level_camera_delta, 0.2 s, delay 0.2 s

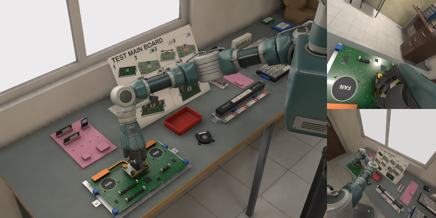R -89 951 924, -3 100 9, 35 9 -93, 12, tips 15 33 124, 24 60 125, 7 60 125, -10 40 66, -22 39 59. Base. Camera 1802, 0 63 78, 100 0 0

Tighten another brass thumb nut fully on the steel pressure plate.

R501501500500574500488t502513495i499493498m499494498r500500498l501500498 B500500500
